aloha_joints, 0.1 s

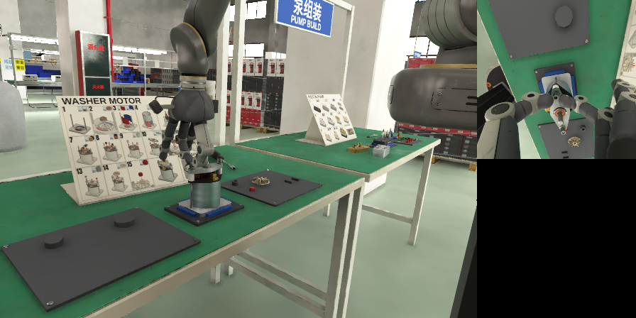R joints -22 44 -22 109 18 37 5, 573 40 124, 1 -1 -100, 85 -53 1, 8, tips 0 -18 158, 30 106 170, 0 14 160, -30 107 171. Torso joints 879. Base. Camera 184 688 328, 37 -90 -24, -92 -39 5
[-0.390, 0.761, -0.378, 1.906, 0.321, 0.649, 0.086, 0.05, 0.000, -0.018, 0.158, 0.030, 0.106, 0.170, 0.000, 0.014, 0.160, -0.030, 0.107, 0.171, 0.879, 0.000, 0.000, 0.000]

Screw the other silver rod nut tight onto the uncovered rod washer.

[-0.297, 0.743, -0.261, 1.899, 0.169, 0.628, -0.243, 0.06, 0.000, -0.017, 0.158, 0.030, 0.117, 0.163, 0.000, 0.014, 0.160, -0.030, 0.118, 0.162, 0.879, 0.000, 0.000, 0.000]
